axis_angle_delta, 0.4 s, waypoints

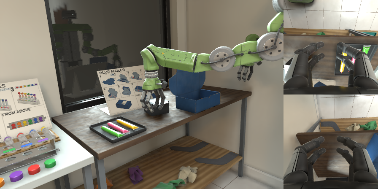R 507 -361 137, 16 0 -99, 1 100 0, 31, tips 19 -24 147, 18 23 146, -18 24 147, -18 -23 147. L 550 444 115, 0 0 -100, 0 100 0, 35, tips 18 26 147, 18 -25 147, -18 -25 146, -18 25 147. Base. Camera -193 1085 426, 77 -59 -24, -62 -78 -7

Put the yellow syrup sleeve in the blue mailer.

right position: -0.2 -0.2 0.0; rotation: 0.69 -0.72 -0.05 0.2; gripper: 3.2; thumb: 0.0 0.0 0.1; index: 0.0 0.0 0.0; middle: 0.0 0.0 0.0; ring: 0.0 0.0 0.0
left position: -0.2 -0.2 0.2; rotation: 0.63 -0.78 0.03 0.1; gripper: 3.5; index: 0.0 -0.1 0.0; middle: 0.0 0.0 0.0; ring: 0.0 0.1 0.0
base: 1.7 0.9 0.1
